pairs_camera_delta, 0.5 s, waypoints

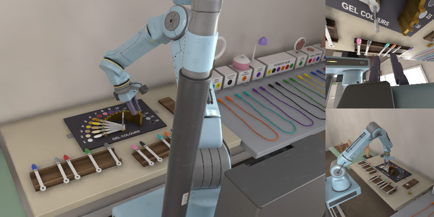R -106 9 1324, 35 85 39, 36 -50 79, 22. Base. Camera 1679, 8 -83 -56

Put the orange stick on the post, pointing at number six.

position x=+159 y=+97 z=-10 rotation rx=+0.4 ry=+23.8 rz=+20.9 | base forward=+0 left=+0 turn_left=+0.0
